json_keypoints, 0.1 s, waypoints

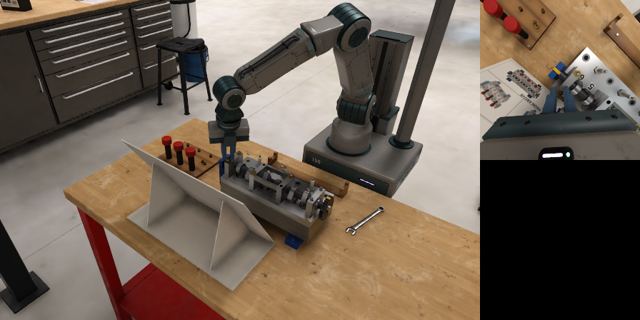R 537 -182 175, -11 -13 -99, -75 66 -1, 12. Base. Camera 1190 402 783, -63 -52 -58, -64 77 0
{"arm": {"points": [550.2, -166.0, 293.6, 549.0, -192.4, 175.5, 525.0, -171.2, 175.3]}, "base": [0.0, 0.0, 0.000]}

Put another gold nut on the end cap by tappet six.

{"arm": {"points": [549.7, -165.1, 291.6, 551.3, -195.3, 173.6, 520.4, -165.4, 173.3]}, "base": [0.0, 0.0, 0.001]}
